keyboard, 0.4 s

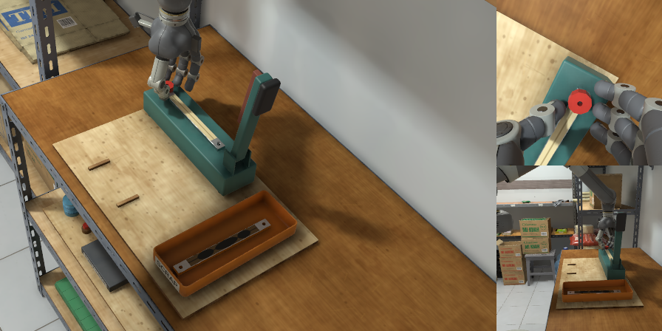R -65 981 1182, 0 100 0, 46 0 89, 33, tips 0 -29 176, 30 27 178, 0 27 179, -30 27 178. Base. Camera 1086, 8 72 69, 99 -11 0

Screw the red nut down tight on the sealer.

> d1 w9 q51
